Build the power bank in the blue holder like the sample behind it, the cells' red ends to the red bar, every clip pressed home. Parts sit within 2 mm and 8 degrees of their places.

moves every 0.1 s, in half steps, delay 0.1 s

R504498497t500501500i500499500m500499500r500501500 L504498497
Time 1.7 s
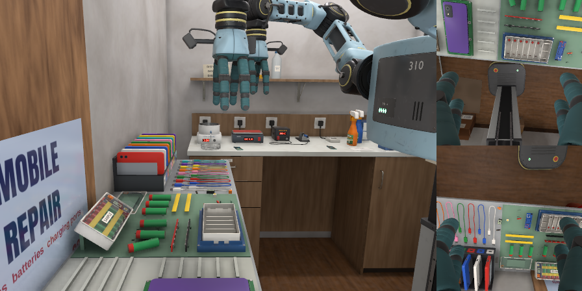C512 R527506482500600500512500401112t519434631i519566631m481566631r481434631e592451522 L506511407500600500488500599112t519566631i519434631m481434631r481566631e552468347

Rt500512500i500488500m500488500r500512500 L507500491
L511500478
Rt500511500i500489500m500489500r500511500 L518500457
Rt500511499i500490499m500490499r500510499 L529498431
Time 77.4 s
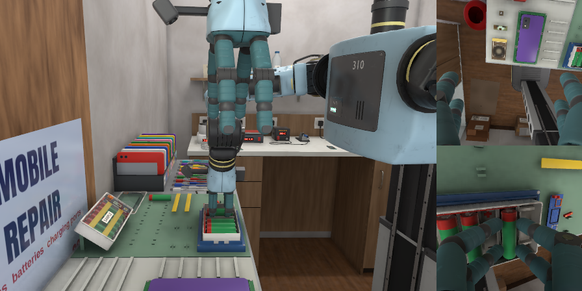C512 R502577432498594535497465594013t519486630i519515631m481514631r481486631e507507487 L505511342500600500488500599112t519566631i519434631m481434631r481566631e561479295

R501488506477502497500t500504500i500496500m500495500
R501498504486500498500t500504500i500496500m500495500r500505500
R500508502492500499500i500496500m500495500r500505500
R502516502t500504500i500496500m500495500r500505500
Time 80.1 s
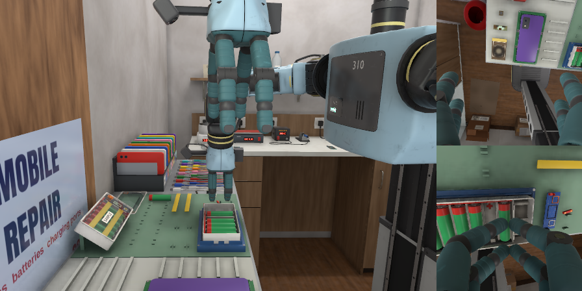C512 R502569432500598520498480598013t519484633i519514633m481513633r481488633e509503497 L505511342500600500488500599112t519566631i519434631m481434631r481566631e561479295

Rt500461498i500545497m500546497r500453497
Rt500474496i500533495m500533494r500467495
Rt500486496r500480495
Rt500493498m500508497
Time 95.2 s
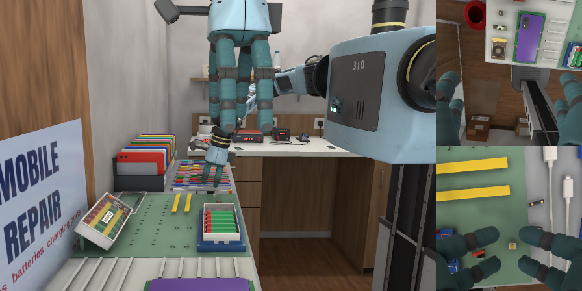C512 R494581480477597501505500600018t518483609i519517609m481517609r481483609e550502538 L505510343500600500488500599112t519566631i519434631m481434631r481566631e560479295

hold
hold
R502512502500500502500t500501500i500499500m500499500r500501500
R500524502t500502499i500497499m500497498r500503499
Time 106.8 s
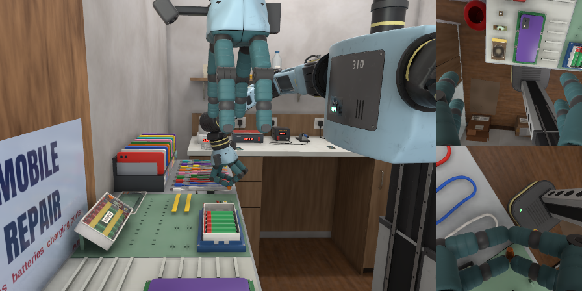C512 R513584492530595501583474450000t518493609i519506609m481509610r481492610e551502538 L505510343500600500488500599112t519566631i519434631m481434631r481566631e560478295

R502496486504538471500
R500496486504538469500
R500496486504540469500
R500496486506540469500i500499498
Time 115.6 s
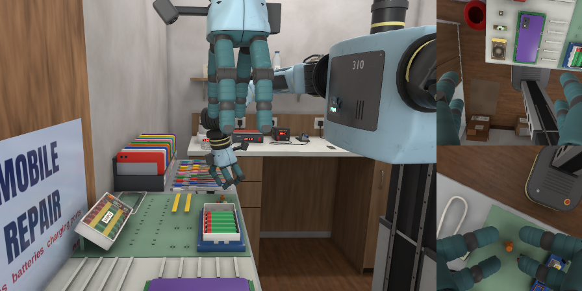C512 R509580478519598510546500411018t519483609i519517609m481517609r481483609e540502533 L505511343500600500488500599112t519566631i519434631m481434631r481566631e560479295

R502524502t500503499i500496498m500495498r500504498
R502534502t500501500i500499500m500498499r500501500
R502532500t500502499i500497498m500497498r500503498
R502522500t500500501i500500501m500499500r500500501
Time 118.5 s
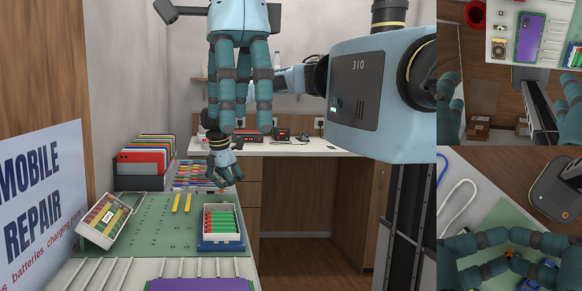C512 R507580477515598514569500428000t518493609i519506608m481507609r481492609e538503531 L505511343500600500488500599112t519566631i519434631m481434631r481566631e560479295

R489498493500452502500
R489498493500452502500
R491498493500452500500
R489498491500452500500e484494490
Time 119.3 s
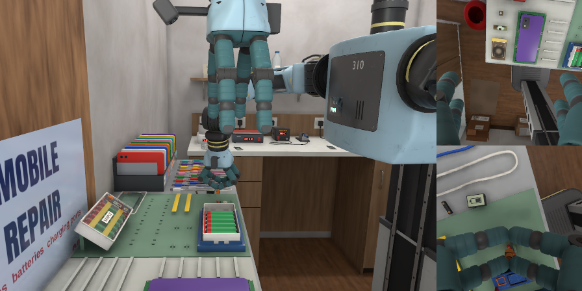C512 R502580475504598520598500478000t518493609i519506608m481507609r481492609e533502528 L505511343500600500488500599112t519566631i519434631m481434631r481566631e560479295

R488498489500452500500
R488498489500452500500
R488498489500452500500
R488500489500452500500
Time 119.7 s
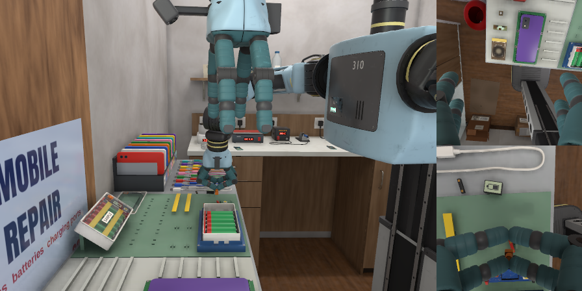C512 R500580473499598521600500502000t518493609i519506608m481507609r481492609e532502528 L505511343500600500488500599112t519566631i519434631m481434631r481566631e560479295

R488500488500452500500
R488498488500452502500
R488498486500452502500
R488498486500452500500
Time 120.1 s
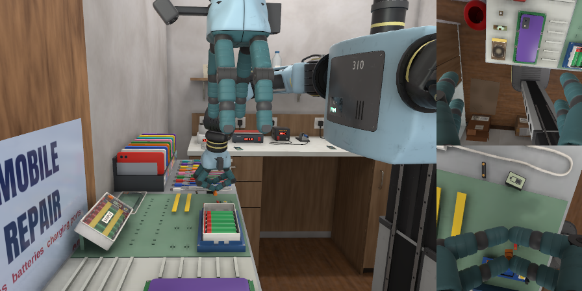C512 R498580471494598520595500530000t518493609i519506608m481507609r481492609e531502527 L505511343500600500488500599112t519566631i519434631m481434631r481566631e560479295

R488498486500452500500
R490498485500454500500
R490498485500454500500e496494499
R490498485498452500500e495490497
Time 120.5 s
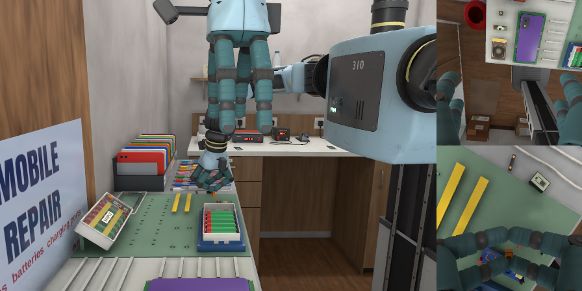C512 R495580468488598518582500557000t519493609i519506608m481507609r481492609e529502526 L505511343500600500488500599112t519566631i519434631m481434631r481566631e560479295

R490498485500452500500
R492500485500452502500
R492500483500452502500
R492500483498452500500
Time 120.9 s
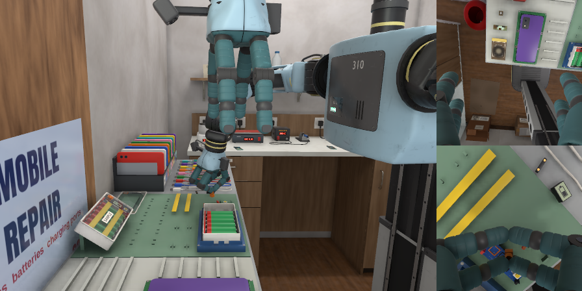C512 R493579466484598514566500575000t519493609i519506608m481507609r481492609e529501525 L505511343500600500488500599112t519566631i519434631m481434631r481566631e560479295

R492498483500452500500
R492498483500452500500
R492498483500452500500
R492498483500452500500
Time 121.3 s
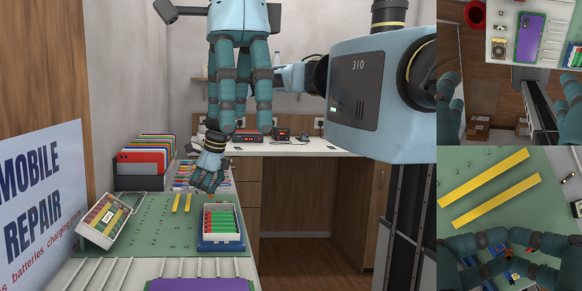C512 R491579462481598509539500592000t518493609i519506608m481507609r481492609e528500525 L505511343500600500488500599112t519566631i519434631m481434631r481566631e560479295

R493498481498452500500
R496498482498452500500
R496502482498454500500
R496506484500460500500
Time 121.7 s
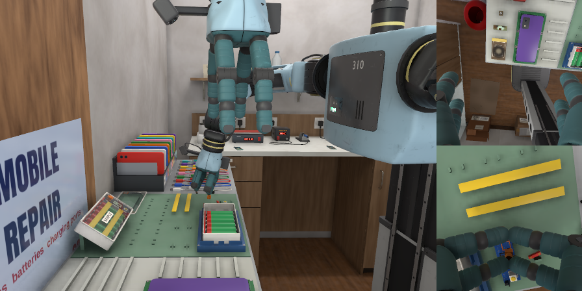C512 R490579460479598503516500599000t519493609i519506608m481507609r481492609e528500525 L505511343500600500488500599112t519566631i519434631m481434631r481566631e560479295

R496514488500470500500
R499514492500480502500e493498495
hold
hold
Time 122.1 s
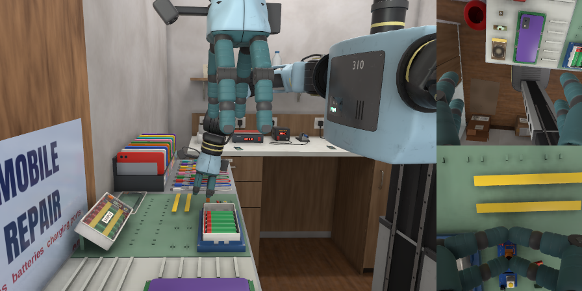C512 R489582458479598500498500600000t518493609i519506608m481507609r481492609e527500524 L505511343500600500488500599112t519566631i519434631m481434631r481566631e560479295

hold
hold
R502504502500502498500
R505510503
R505512503
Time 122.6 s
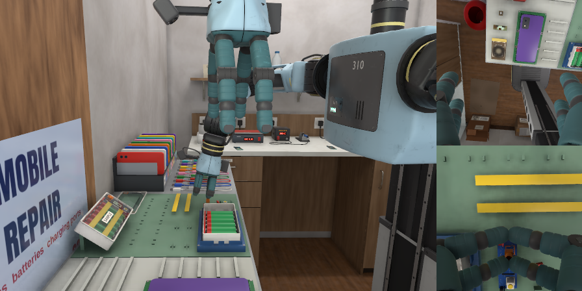C512 R489582458479598499498500600000t518493609i519506608m481507609r481492609e527500524 L505510343500600500488500599112t519566631i519434631m481434631r481566631e560479295

R504512501
hold
Rt500500499
Rt500499500i500501500m500500499r500500499
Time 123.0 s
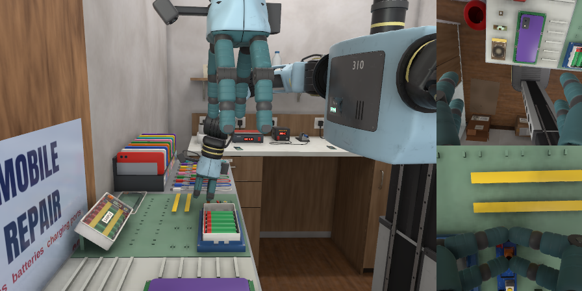C512 R489584458479598500499500600000t519493609i519506608m481507609r481492609e527501524 L505511343500600500488500599112t519566631i519434631m481434631r481566631e560479295

Rt500496500i500505500m500504499r500497499
Rt500494501i500507501m500507500r500494500
hold
hold
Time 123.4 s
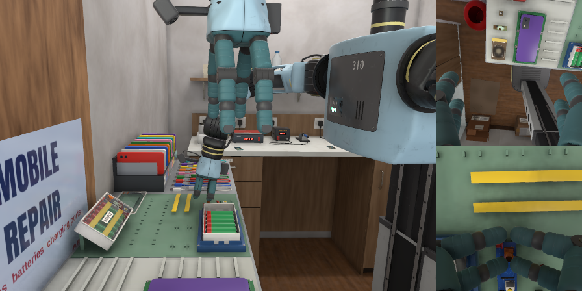C512 R489584458479598500499500600004t518489609i519510609m481510608r481490608e527501524 L505511343500600500488500599112t519566631i519434631m481434631r481566631e560479295

Ri500502500
hold
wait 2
R502486502t500497500i500503500m500503500r500497500
R501474508498502500500
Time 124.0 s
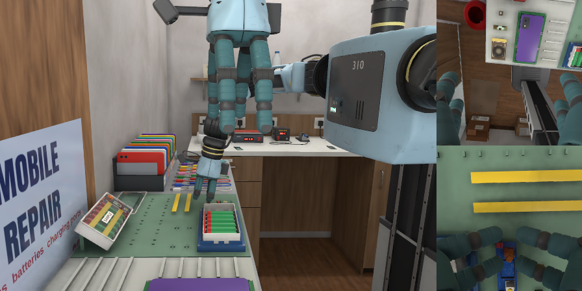C512 R489584458479598500499500600012t518486609i519514609m481514609r481486609e527501524 L505511343500600500488500599112t519566631i519434631m481434631r481566631e560479295

R503468538496506501500m500503500
R504472572492510503500
R507482608490516503500
R508490628489518506500
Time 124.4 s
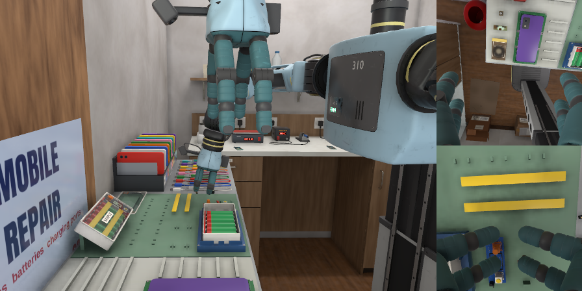C512 R490579467478598497503504600017t518483610i519517609m481517609r481483609e538500532 L505511342500600500488500599112t519566631i519434631m481434631r481566631e561479295

R510498630488520504500
R509502620488518504500
R506512588492514503500
R505520552
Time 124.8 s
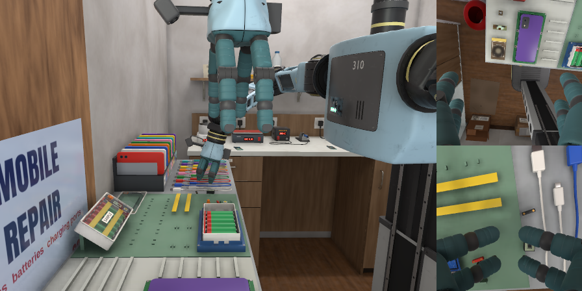C512 R491579485476597493513510599017t518483610i519517609m481517609r481483609e554500539 L505510343500600500488500599112t519566631i519434631m481434631r481566631e560479295

R503520522
hold
hold
hold
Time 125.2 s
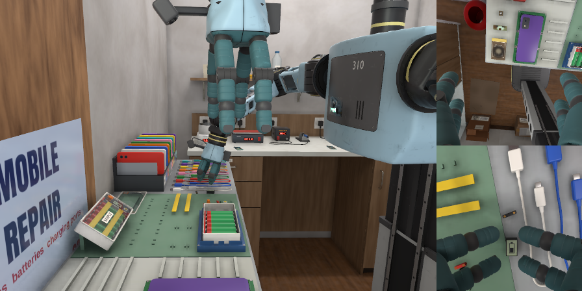C512 R491582490475597493515511598017t518483610i519517609m481517609r481483609e559500540 L505511343500600500488500599112t519566631i519434631m481434631r481566631e560479295

hold
R502502500504502499500t500501500i500499500m500499500r500501500
R500508500508502499500
R500520500516502498500
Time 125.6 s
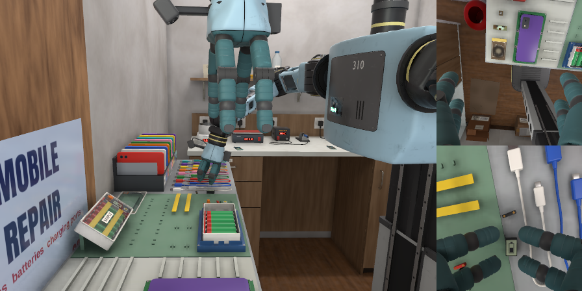C512 R491582490475597494515510598016t518484609i519516609m481517609r481484609e558500540 L505510343500600500488500599112t519566631i519434631m481434631r481566631e560479295

R500528500520502499500
R502530498
R502524500510500499500
R504516499504500499500
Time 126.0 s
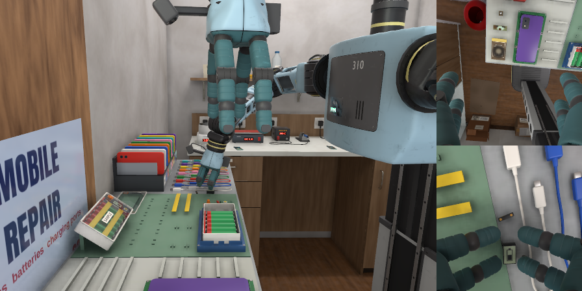C512 R491587490476597503516501599015t518484609i519516609m481516609r481484609e552501538 L505511343500600500488500599112t519566631i519434631m481434631r481566631e560479295

hold
hold
hold
Rt500505500i500495500m500495500r500505500
hold
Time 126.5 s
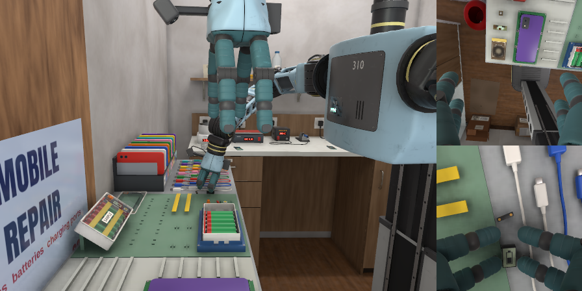C512 R491588490476597504516500599015t518484609i519516609m481516609r481484609e552501538 L505510343500600500488500599112t519566631i519434631m481434631r481566631e560479295

Rt500505500i500495500m500495500r500505500
Rt500505500i500495500m500495500r500505500
Rt500505500i500495500m500497500r500501500
Rt500505500i500495500m500500499r500500499
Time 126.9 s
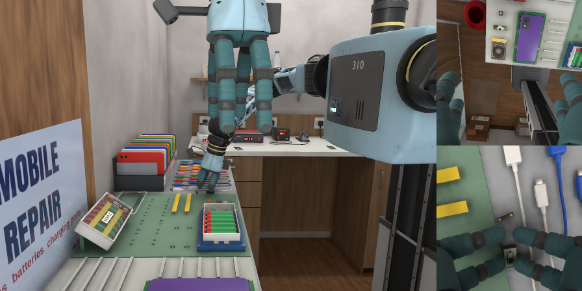C512 R491588490476597504516500599004t518490610i519510609m481512610r481489610e552501538 L505510343500600500488500599112t519566631i519434631m481434631r481566631e560479295

Rt500502500i500497500m500499499r500501499
Rt500501498i500498498m500496497r500504497
Ri500499498m500496498r500504498
hold
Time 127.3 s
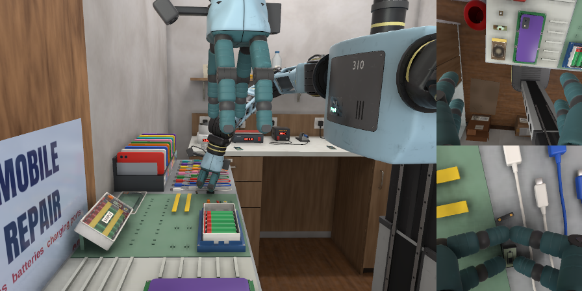C512 R491588490476597504516500599000t518494610i519507610m481512609r481489609e552501538 L505511343500600500488500599112t519566631i519434631m481434631r481566631e560479295

hold
hold
hold
hold
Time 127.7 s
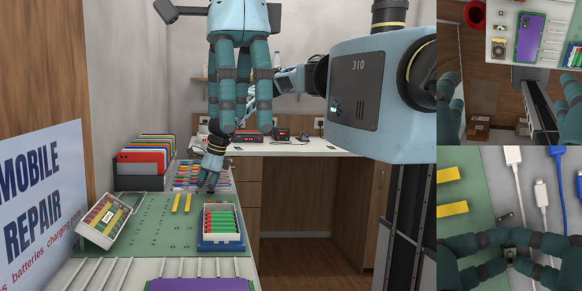C512 R491588490476597504516500599000t518494608i519507608m481512610r481490608e552501538 L505510343500600500488500599112t519566631i519434631m481434631r481566631e560479295

R502486500
R501472494
R505458467500494500500
R513454434500488500500e471490492
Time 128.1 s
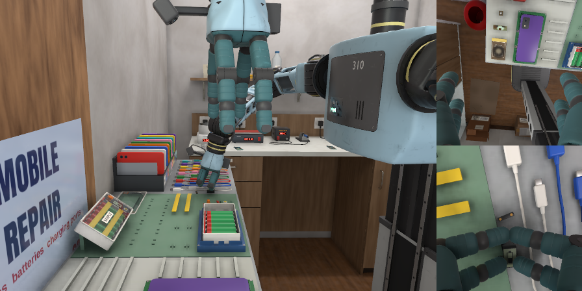C512 R491586490476597504516500599000t518494608i519507608m481512610r481490609e552501538 L505511343500600500488500599112t519566631i519434631m481434631r481566631e560479295

R518464397500482500500e438490476
R521478374500480500500e409492458
R524492365500478500500
R523500374500480500500
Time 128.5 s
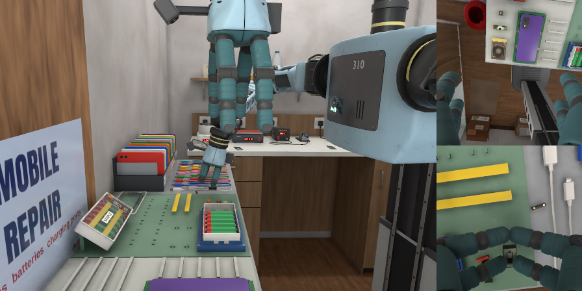C512 R493580473476597502507500600000t518494608i519507608m481511610r481489609e540500533 L505510343500600500488500599112t519566631i519434631m481434631r481566631e560479295

R519510404498484500500
R514518442
R508518473
hold
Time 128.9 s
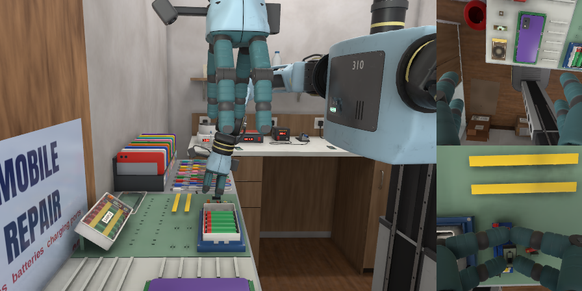C512 R496581458476597500499500600000t518494608i519507608m481511610r481489609e531501527 L505511342500600500488500599112t519566631i519434631m481434631r481566631e560479295

R502504500500498500500
R502500502
hold
hold
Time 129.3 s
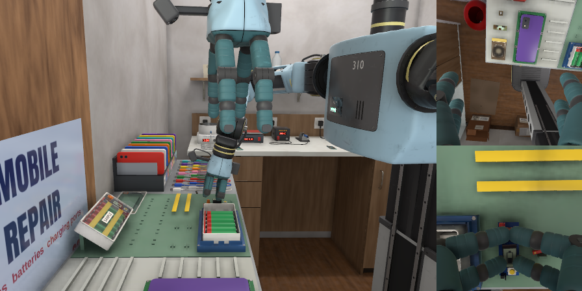C512 R496583457476597499498500600000t518494608i519507608m481511610r481489609e529501526 L505510343500600500488500599112t519566631i519434631m481434631r481566631e560479295

R502502500500504502500
R500506500501506504500
R500510500
R500510500
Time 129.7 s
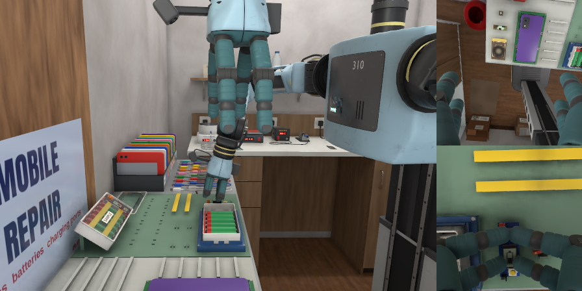C512 R496583457475597500500500600000t518494608i519507608m481511610r481489609e529502525 L505511343500600500488500599112t519566631i519434631m481434631r481566631e560479295

R502508500500502502500
hold
hold
hold
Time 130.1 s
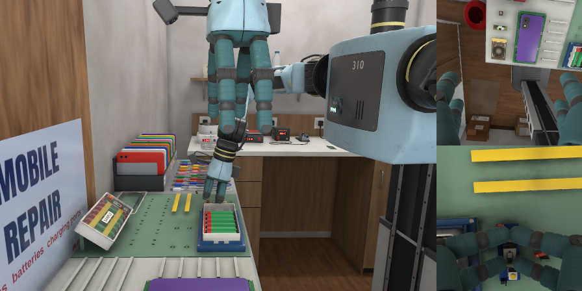C512 R496585457474597501501499600000t518494608i519507608m481511610r481489609e529502525 L505511343500600500488500599112t519566631i519434631m481434631r481566631e560479295

R502504502
R502510502
R502514502
R502518502
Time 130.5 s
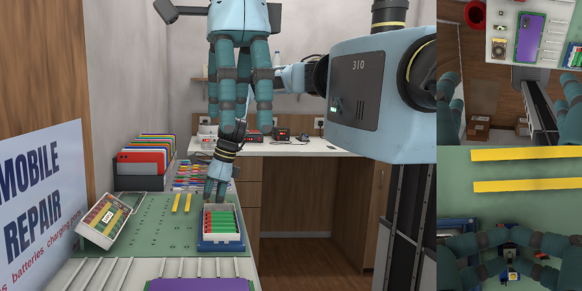C512 R496585457474596501501499600000t518494608i519507608m481511609r481489609e529503525 L505510343500600500488500599112t519566631i519434631m481434631r481566631e560479295

hold
hold
R502506502
R502496502
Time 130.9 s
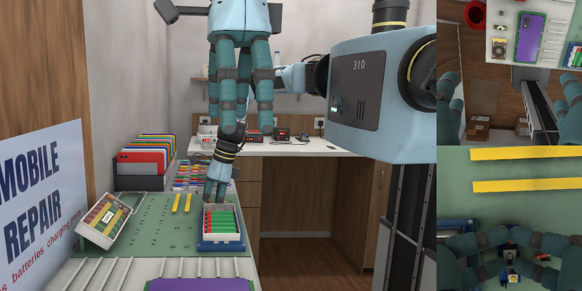C512 R496586457474597501501499600000t518494608i519507608m481512607r481489607e528503525 L505511342500600500488500599112t519566631i519434631m481434631r481566631e560479295

R502490502
R502484502
hold
hold
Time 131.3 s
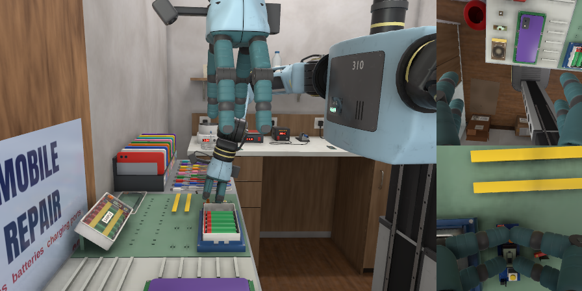C512 R495584457474597501501500600000t518494608i519507608m481511609r481489609e529503525 L505511343500600500488500599112t519566631i519434631m481434631r481566631e560479295

R502496500
hold
R502498500
hold
R502492500
R502480500
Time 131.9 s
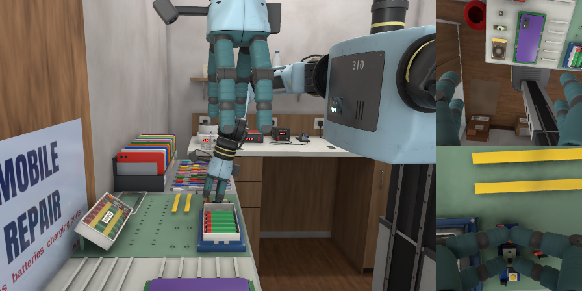C512 R496583457474597501501499600000t518494608i519507608m481511609r481489609e529502525 L505511343500600500488500599112t519566631i519434631m481434631r481566631e560479295

R505464489
R506446469498500502500
R508446442495500505500e468480472
R510462416491498507500e451490450
